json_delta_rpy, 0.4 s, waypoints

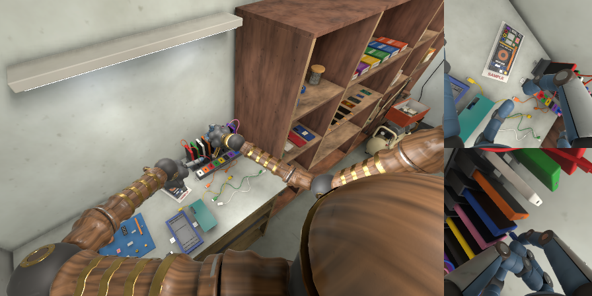R 895 -76 187, 88 -4 -48, 47 -5 88, 0, tips 0 33 116, 10 3 176, 1 -8 151, -10 4 176. L 743 223 189, 45 -21 -87, 89 5 45, 30, tips 0 25 163, 146 0 157, 0 -24 163, -143 0 160. Base. Camera 138 368 1020, 55 -38 -74, -59 -81 -3

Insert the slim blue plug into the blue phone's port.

{"right": {"position": {"x": -0.1, "y": -0.6, "z": 13.2}, "rotation": {"roll": 0.0, "pitch": 0.3, "yaw": 0.0}, "thumb": {"thumb_x": 0.0, "thumb_y": 1.9, "thumb_z": 5.2}, "index": {"index_x": -19.0, "index_y": -2.0, "index_z": -11.9}, "middle": {"middle_x": -0.7, "middle_y": -12.6, "middle_z": -11.2}, "ring": {"ring_x": 20.0, "ring_y": -3.0, "ring_z": -13.9}}, "left": {"position": {"x": 0.8, "y": 0.0, "z": -0.3}, "rotation": {"roll": 0.0, "pitch": 0.0, "yaw": 0.1}, "thumb": {"thumb_x": 0.0, "thumb_y": 0.1, "thumb_z": 0.0}, "index": {"index_x": -0.3, "index_y": 0.0, "index_z": 0.9}, "middle": {"middle_x": 0.0, "middle_y": 0.2, "middle_z": -0.4}, "ring": {"ring_x": -3.6, "ring_y": 0.0, "ring_z": -3.5}}, "base": {"forward": 0.0, "left": 0.1, "turn_left": 0.0}}
